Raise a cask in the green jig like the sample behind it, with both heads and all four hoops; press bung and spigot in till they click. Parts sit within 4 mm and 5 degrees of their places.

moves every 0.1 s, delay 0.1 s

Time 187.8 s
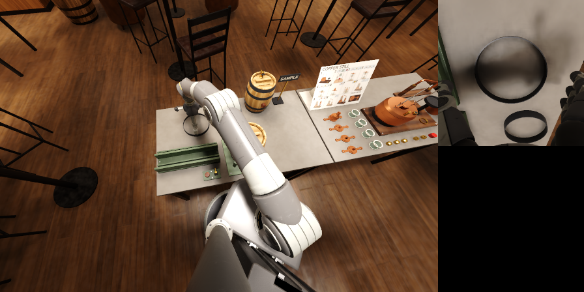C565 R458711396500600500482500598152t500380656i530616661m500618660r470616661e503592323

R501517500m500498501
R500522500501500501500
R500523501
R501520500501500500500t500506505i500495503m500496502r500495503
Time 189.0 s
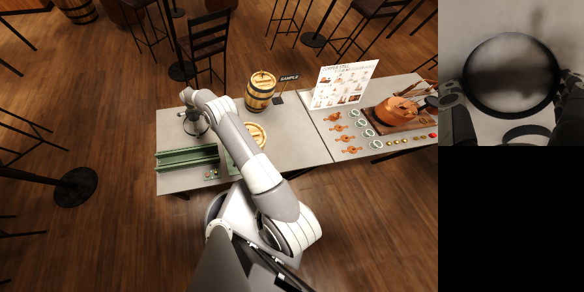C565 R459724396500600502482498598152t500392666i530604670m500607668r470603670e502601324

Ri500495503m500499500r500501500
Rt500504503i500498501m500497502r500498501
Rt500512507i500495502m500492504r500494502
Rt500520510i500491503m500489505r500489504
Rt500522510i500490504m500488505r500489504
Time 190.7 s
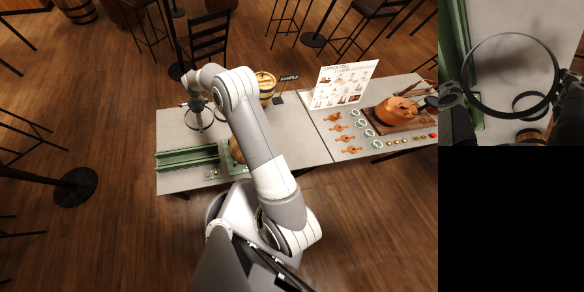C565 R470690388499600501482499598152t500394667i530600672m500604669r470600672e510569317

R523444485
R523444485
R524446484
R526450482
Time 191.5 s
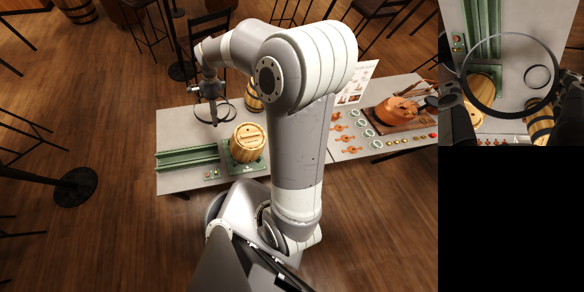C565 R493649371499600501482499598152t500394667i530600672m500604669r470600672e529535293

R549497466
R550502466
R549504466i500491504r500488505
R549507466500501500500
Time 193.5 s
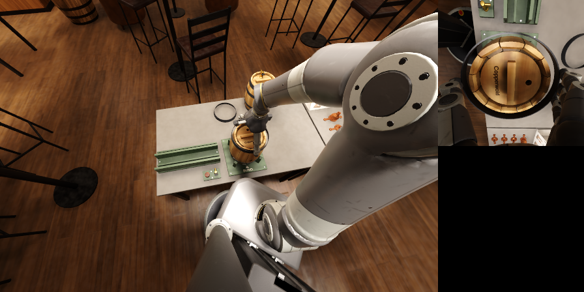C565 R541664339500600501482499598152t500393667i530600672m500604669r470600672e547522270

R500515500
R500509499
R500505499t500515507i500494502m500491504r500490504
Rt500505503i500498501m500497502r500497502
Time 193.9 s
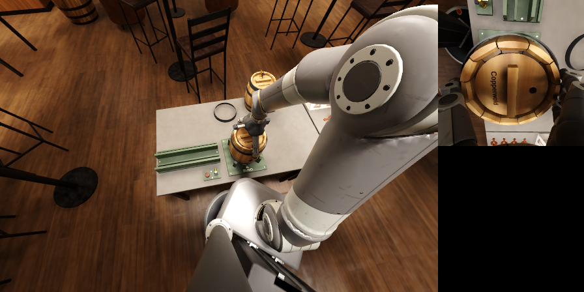C565 R541670339500600502482498598152t500393667i530600672m500604669r470600672e546524276

R500500500t500499499i500501499m500501499r500501499
Rt500498498i500502498m500502498r500502498
R500500500t500497497i500503497m500503497r500503497
Rt500495496i500505496m500505496r500505496
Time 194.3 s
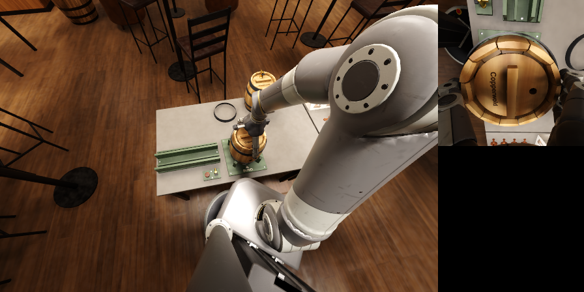C565 R541671339500600502482498598152t500392666i530601671m500605668r470601671e546524277

Rt500490492i500514491m500511493r500514491
Rt500492494m500508495
Rm500506497
Rt500498498m500502499
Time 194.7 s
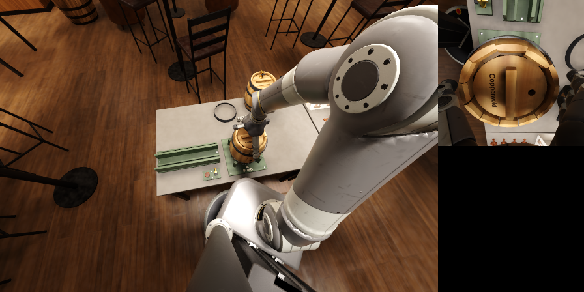C565 R541671339500600502482498598152t500384659i530614663m500615662r470614663e546524277

Rr500502499
R500499500
R500494500
R500485501499500500500
R498476507t500504504i500494503m500495502r500495502
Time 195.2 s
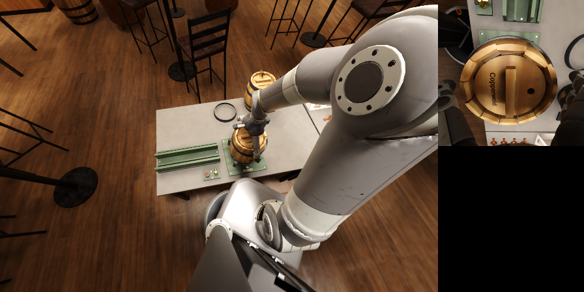C565 R541669339500600502482498598152t500383658i530615662m500616662r470616662e546524276

R495469517499500500500r500490506
R490468529t500505505i500495504m500495503r500495503
R486472541t500506505i500495504m500495504r500496503e492506515
R483478550t500504503i500499501m500498502
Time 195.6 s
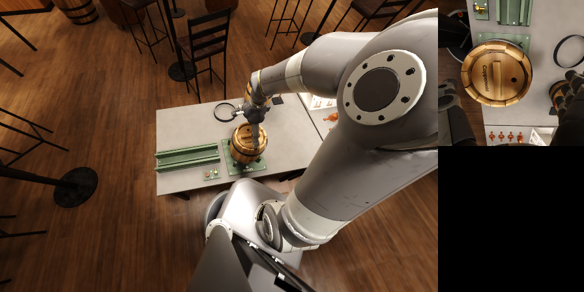C565 R537655349500600501482499598152t500386662i530610665m500611664r470609666e546522273

R482483556t500510506i500495503m500494504r500493504
R482488558500500500500t500504503i500498501m500498501r500498501
R481492558t500509505i500495503m500496502r500496502
R481499557t500513507i500493504m500494503r500494503
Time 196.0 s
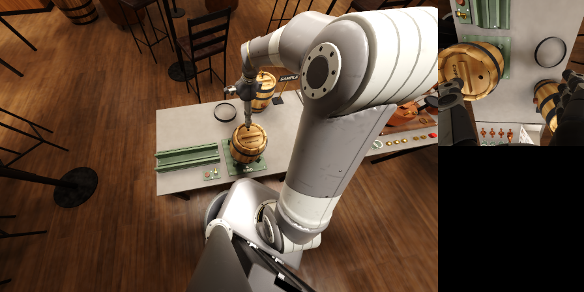C565 R529649373500600499482501598152t500393667i530606668m500606667r470605668e542529287

R482508554t500497498i500501500m500501500r500501500
R484521547
R487534540
R490545534r500502499
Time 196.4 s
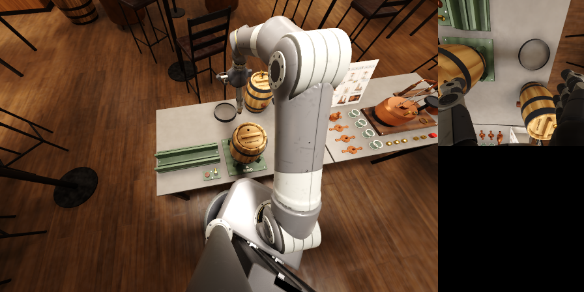C565 R522654395500600499482501598152t500394667i530606668m500606668r470605669e538543305

R491553529
R492556527
R492557527
R492557527
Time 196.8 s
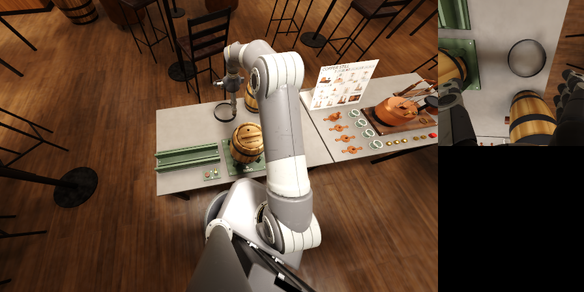C565 R517677408500600499482501598152t500392665i530606668m500607668r470606668e534562321

R492557527
R493554525
R494548522
R495537517
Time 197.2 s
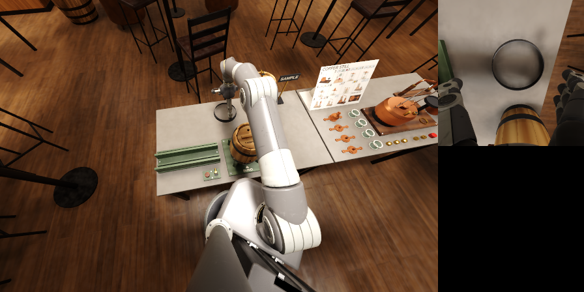C565 R514702420500600499482501598152t500392665i530606668m500607668r470606668e531587332

R497524512
R498513507
hold
hold
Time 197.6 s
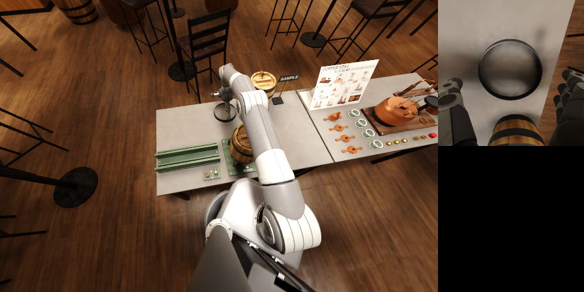C565 R512711424500600499482501598152t500392665i530606668m500607668r470606668e530604335

hold
hold
R500504500
R500508499
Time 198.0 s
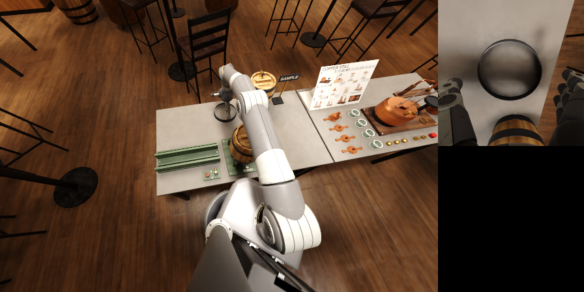C565 R512711424500600500482500598152t500392665i530606668m500607668r470606668e530603335

R500515498501500500500
R500519499
R500520499
R500516500t500503502i500495503m500495503r500495503
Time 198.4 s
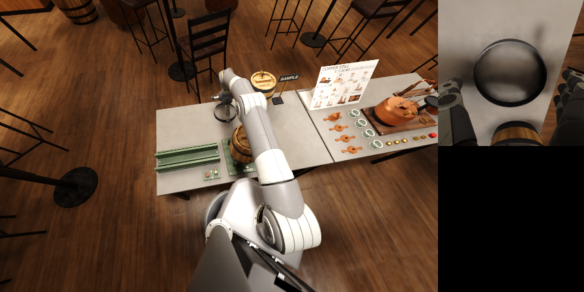C565 R512718424500600501482499598152t500392665i530606668m500607668r470606668e530607335

R500511500t500504503i500494504m500495504r500495504
R500505500m500495504r500495504
R500502500t500504503i500496503m500496503r500496503
Rt500504503i500496503m500494504r500494504
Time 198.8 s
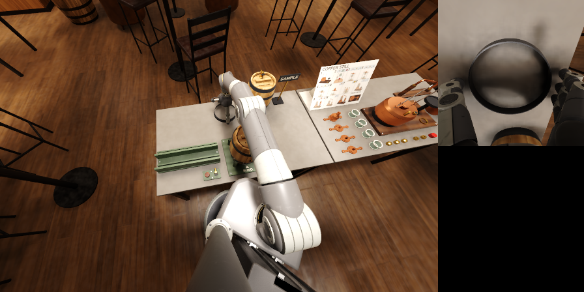C565 R512722424500600501482499598152t500395668i530601672m500602671r470602672e530611335

Rt500504503i500496503m500494504r500494504
Rt500505503i500495503m500494503r500494503
Rt500505503i500494503m500494503r500493503
Rt500505503i500494503m500494503r500493503
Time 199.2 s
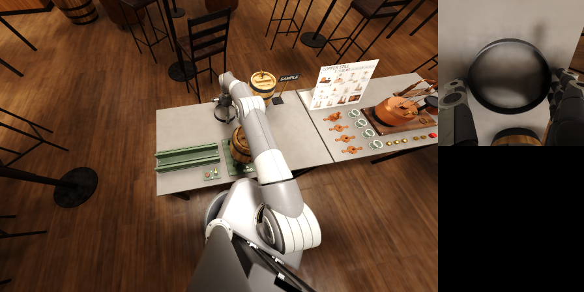C565 R512722424500600501482499598152t500399671i530596675m500595675r470595676e530611335

Rr500496502
Rt500499500i500496502m500501500r500496501
Ri500496501r500494500
Ri500494500
Ri500494500r500501500
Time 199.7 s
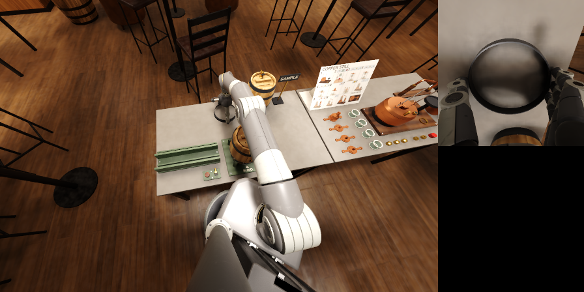C565 R512722424500600501482499598152t500400672i530590678m500594677r470588678e530611335

Rt500501500i500495500r500502501
Rt500511505i500498501m500495502r500495502
Rt500520509i500494503m500490504r500488503
Rt500527510i500488504m500486505r500485503
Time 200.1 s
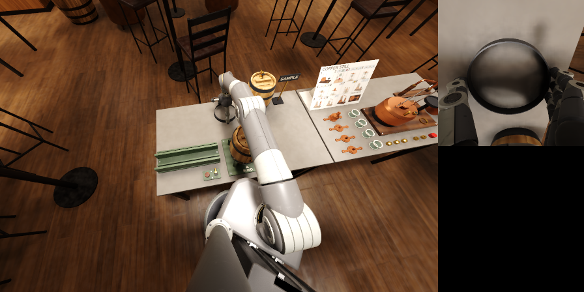C565 R512722424500600501482499598152t500400672i530586677m500594677r470588678e530611335

Rt500527510i500485504m500487504r500485503
R501499500i500485504r500484503
R501495500m500487505r500484504
R501487499500500500500
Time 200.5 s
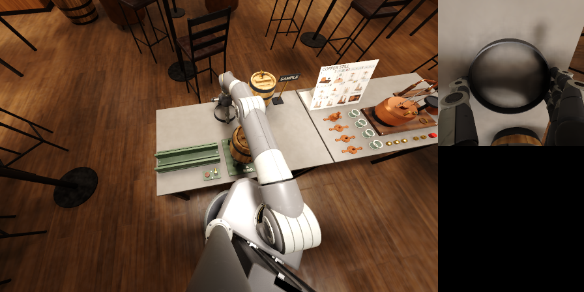C565 R512722424500600501482499598152t500403674i530586678m500591677r470586678e530611335

R501478497
R502469492
R504459486
R506451481
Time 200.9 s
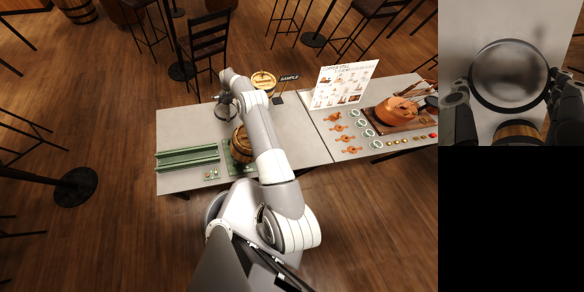C565 R513714422500600501482499598152t500403674i530586678m500591678r470586678e530600334

R507446478499500500500
R508444476
R508444475
R509444475
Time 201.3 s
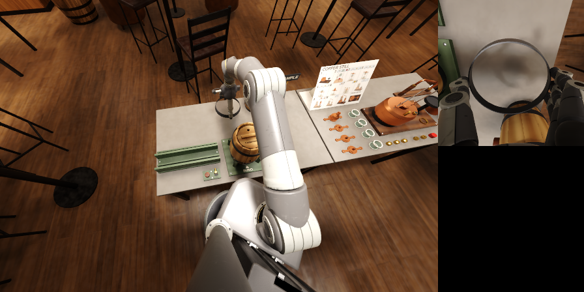C565 R516691413500600501482499598152t500403674i530586678m500591678r470586678e533574327

R509444476t500525509i500485504r500484504
R508444476
R508445475
R510451471
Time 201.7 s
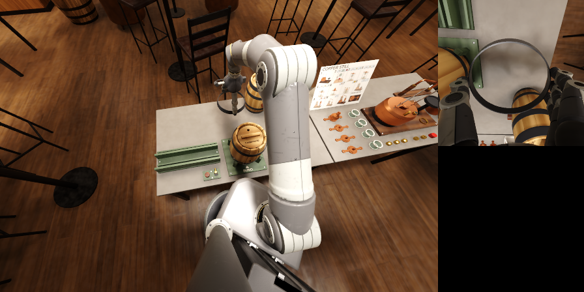C565 R519667402500600501482499598152t500403674i530586678m500591678r470586678e536553314

R512460466
R514473459
R516486451
R518495446
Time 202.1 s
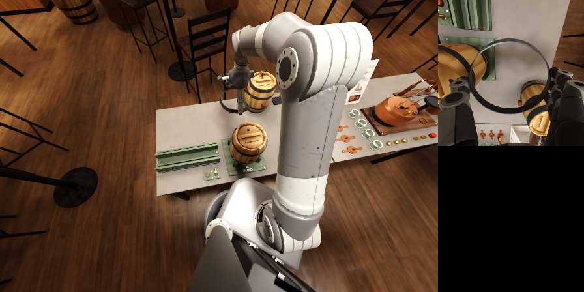C565 R524649387500600501482499598152t500403674i530586678m500591678r470586678e540537299

R519500443t500524509m500488504r500483504
R519503443
R519505443
R518505447
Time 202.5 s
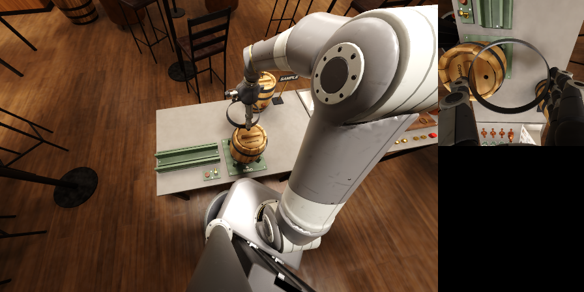C565 R533649363500600501482499598152t500403674i530586678m500591678r470586678e544526280

R517505453
R512504464
R508503477500500499500
R504501489
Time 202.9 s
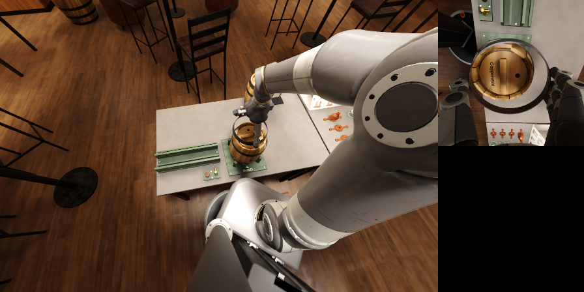C565 R540651342499600501482499598152t500403674i530585678m500591678r470586678e547520265

R501500497499500500500
R500500500t500523508r500482504
hold
hold
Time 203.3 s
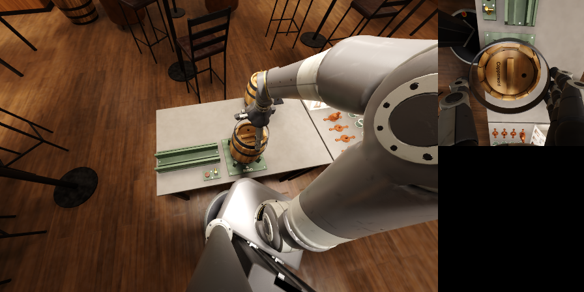C565 R541652339500600501482499598152t500403674i530585678m500591678r470586678e548519263

R500501500t500537511i500478505m500482505r500475505
R500504500t500543512i500475506m500479506r500473506
R500510500t500545512i500474505m500478506r500471505
R500515501
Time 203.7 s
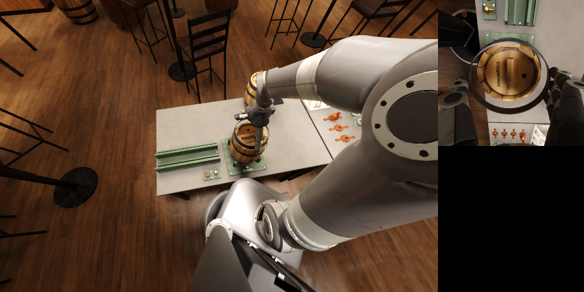C565 R541653339500600501482499598152t500402673i530584679m500590678r470585678e547520263

R500517501r500471505
R500516500
R500514499
R500512499
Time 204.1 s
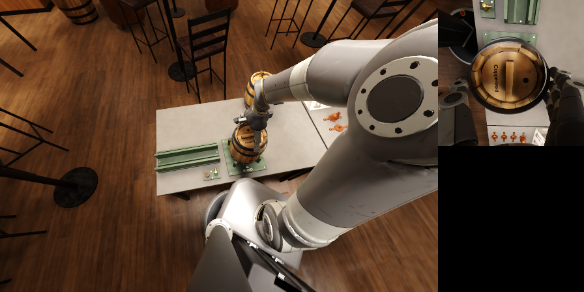C565 R541660339500600501482499598152t500402673i530584679m500589678r470584678e547521269

R499513499
R499512499
R499510499499500500500
R499509498
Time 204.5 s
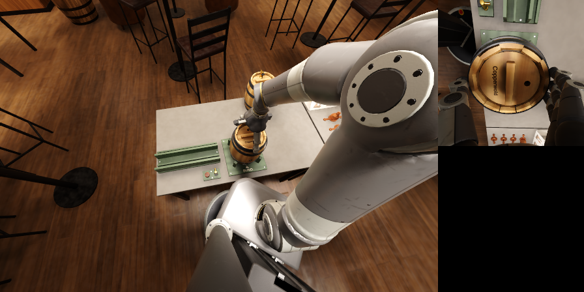C565 R541663340500600501482499598152t500402673i530584679m500590678r470584678e547522272

R500507499
hold
hold
hold
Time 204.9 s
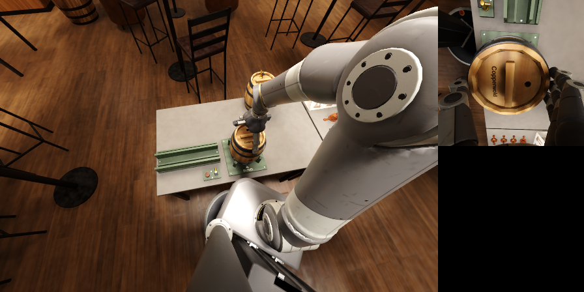C565 R540665340500600500482500598152t500402673i530584679m500590678r470584678e547523273

hold
Rt500531510i500482504m500486504r500479504
R501503499t500509504i500495502m500496502r500494502
R501502499t500499500i500501500m500501500r500501500
R500500500t500498499i500502500m500502499r500502500
R500497500t500497498i500503500m500503498r500503500
R500494500t500497498i500505499m500504497r500505500
R500484500t500491493i500515493m500512492r500516493
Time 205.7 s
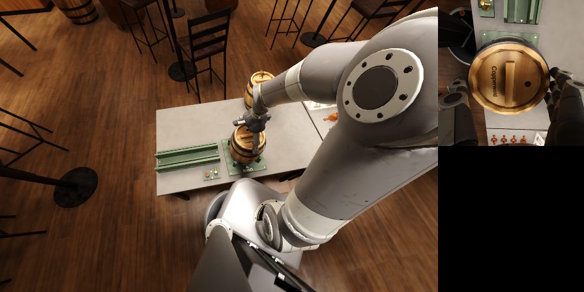C565 R540664339500600500482500598152t500399672i530587678m500592677r470588678e547522273

R500477500t500489492i500518489m500515490r500519489
R500478500t500492494i500515490m500512492r500515490
R500484499t500496497
R500492500t500499499i500504497
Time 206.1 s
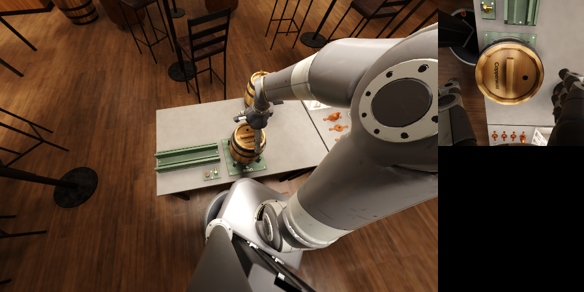C565 R540656340500600501482499598152t500391665i530604670m500606668r470605669e547521267

hold
hold
hold
hold
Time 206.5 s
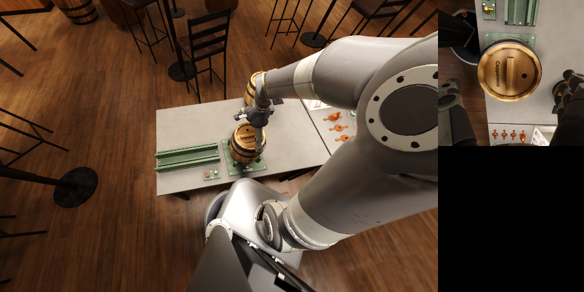C565 R540654340500600500482500598152t500389664i530607667m500608667r470608667e547520265

Rt500503502i500503499m500498502r500503499
Rt500508506i500505498m500492506r500508496
Rt500514509i500514493m500486509r500509495
Rt500515510i500510495m500485509r500512493
Rt500512507r500507496
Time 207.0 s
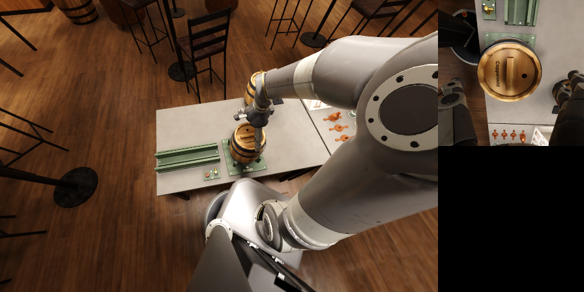C565 R540654340500600500482500598152t500398670i530619662m500599673r470616663e547520265

Ri500504496
Rr500503498
Rm500499501
R500499500t500505501m500494501
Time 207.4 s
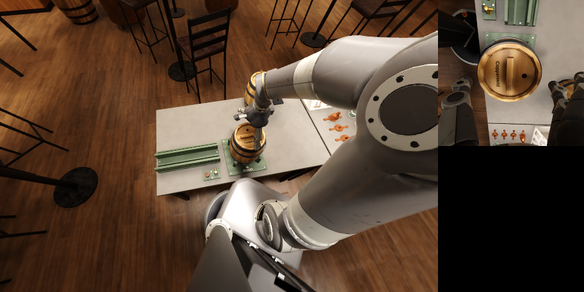C565 R540654340500600500482500598152t500407675i530623658m500591677r470624658e547520265

R500495500t500513500m500487500
R500490500m500488500
R501488500t500510499m500489499
R501490499t500508500m500488500
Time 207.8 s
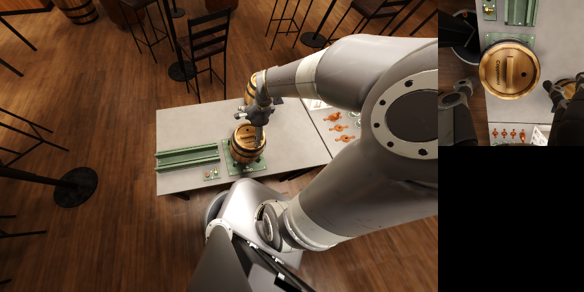C565 R540651340500600500482500598136t500419676i530624657m500578678r470625657e547520264

R500494500t500507500m500488500
Rt500507500m500487500
Rt500507499m500488500
Rt500507499m500488500
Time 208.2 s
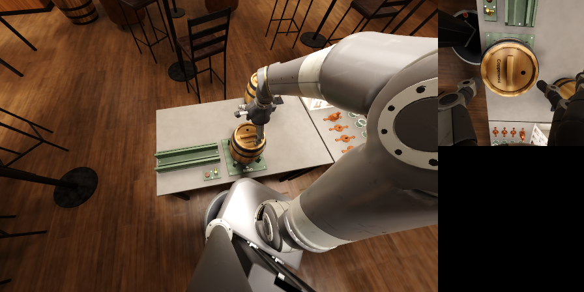C565 R540649340500600500482500598113t500427676i530624657m500564678r470625657e548519262

Rt500508500m500488500
Rt500509500m500488500
Rt500509500m500488500
Rt500510500m500488500 B497500494
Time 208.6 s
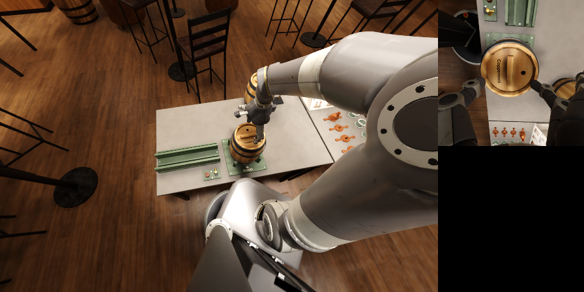C565 R540649340500600500482500598091t500436676i530624657m500549678r470625657e548519262

Rt500510500m500488500 B489500481
Rt500510500m500488500 B479501465
R501499498t500510500m500488500 B470501451
Rt500511500m500488500 B464502441
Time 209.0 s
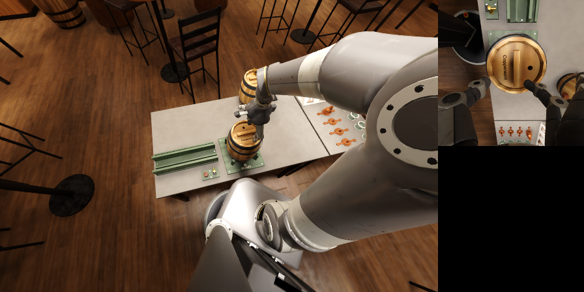C565 R540649339500600500482500598066t500446676i530624657m500535678r470625657e548519263

Rt500512500m500495500 B461502434
Rt500512500m500496500 B461502433
Rt500512500m500498500 B462502436
Rt500512500 B466502443
